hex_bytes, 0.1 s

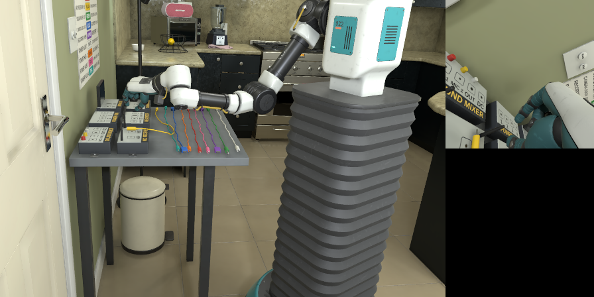R -290 351 1345, -34 80 49, -91 -42 5, 10, tips 15 29 125, 15 64 126, 6 44 74, -10 40 66, -21 39 59. Base. Camera 1338, 2 34 94, 100 -6 0

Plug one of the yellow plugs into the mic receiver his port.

7F38027F881386E8C7E55800800800800800800800800800800800800800800800800800800
